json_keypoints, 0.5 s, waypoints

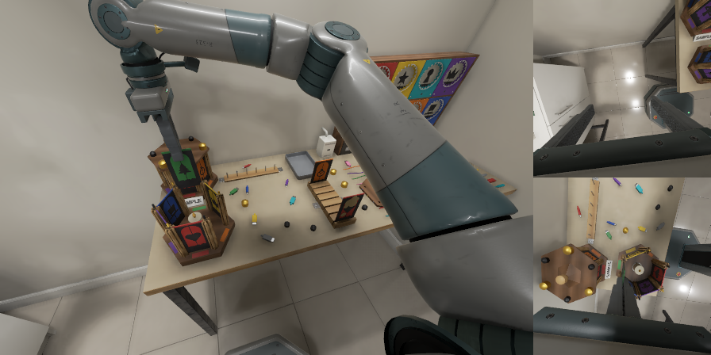R 569 86 252, 0 0 -100, -100 1 0, 1. L 458 536 295, 0 0 -100, 0 -100 0, 128. Base. Head -16 42. Camera 135 -20 527, 71 -21 -67, -27 -96 0
{"right": {"points": [568.7, 86.3, 371.5, 579.2, 85.9, 251.5, 558.3, 86.0, 251.5]}, "left": {"points": [457.9, 536.6, 415.4, 457.8, 462.3, 295.5, 457.6, 610.3, 295.3]}, "base": [0.0, 0.0, 0.000], "head": [-0.279, 0.733]}

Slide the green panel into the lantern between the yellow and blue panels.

{"right": {"points": [569.2, 86.1, 282.9, 579.2, 85.7, 162.9, 559.2, 85.8, 162.9]}, "left": {"points": [458.1, 536.7, 415.2, 458.0, 462.6, 295.2, 457.8, 610.6, 295.1]}, "base": [0.0, 0.5, 0.001]}
